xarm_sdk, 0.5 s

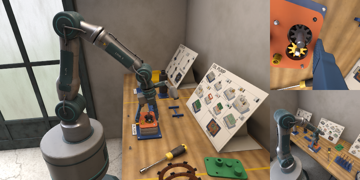R 451 -116 66, 18 -3 -98, 97 -14 19, 86. Base. Camera 236 -830 569, 15 90 -42, 98 -20 -7
arm.set_servo_cartesian([450.9, -115.9, 65.7, 169.3, 0.0, 81.7])
arm.set_gripper_position(810)
base.move(0.0, 0.0, 0.0)

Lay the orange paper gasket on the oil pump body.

arm.set_servo_cartesian([451.1, -116.4, 59.9, 169.7, 0.3, 81.7])
arm.set_gripper_position(756)
base.move(0.0, -0.1, 0.0)
